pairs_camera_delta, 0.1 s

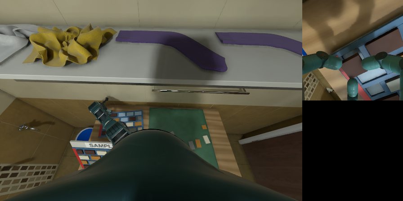R -395 121 867, 0 54 84, 57 69 -44, 36, tips 0 -27 136, 22 13 137, -23 13 136. Base. Head 0 57. Camera 833, 0 -54 -84

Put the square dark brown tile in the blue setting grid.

position x=+0 y=+0 z=+0 rotation rx=+0.0 ry=+0.0 rz=+0.1 grip=-15 thumb thumb_x=+0 thumb_y=+6 thumb_z=-3 index index_x=-4 index_y=-5 index_z=-3 middle middle_x=+6 middle_y=-7 middle_z=-5 | base forward=+0 left=+0 turn_left=+0.0 | head pan=+0.2 tilt=+0.0
